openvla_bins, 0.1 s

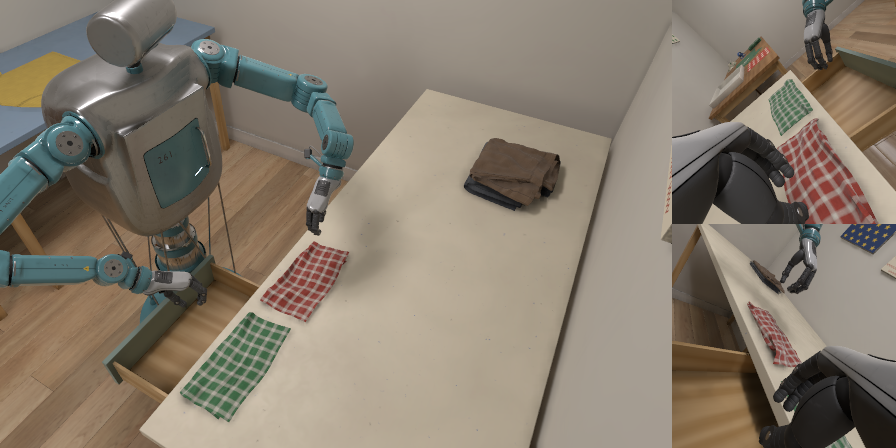R -371 195 1235, 22 67 71, 96 -28 -4, 29, tips 15 25 125, 21 68 126, 4 69 125. L -49 -1 1318, -1 71 71, 34 -66 67, 29, tips 15 -25 124, 21 -69 125, 4 -69 126. Base. Camera 1852, 0 -71 -71

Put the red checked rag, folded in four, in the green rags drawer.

138 124 127 127 119 124 76 128 128 128 128 128 128 128 128 128 128 128 128 128 128 128 78 128 128 128 128 128 128 128 128 128 128 128 128
